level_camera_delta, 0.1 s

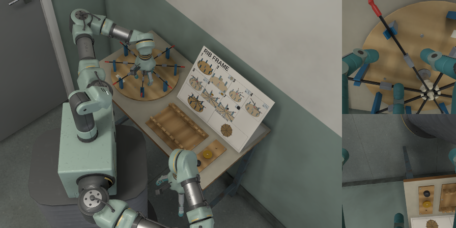R 87 1366 576, 0 100 0, -9 0 100, 142, tips 0 -82 147, 71 41 147, -71 41 147. L -58 1484 1207, 1 100 0, -100 1 7, 66, tips 0 42 147, 35 -20 147, -34 -20 147. Base. Camera 1592, 4 83 56, 100 -4 0

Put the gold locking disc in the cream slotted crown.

R500500500500500500500 L539489451500523500505t500501500i502499500m498499500 B500500500
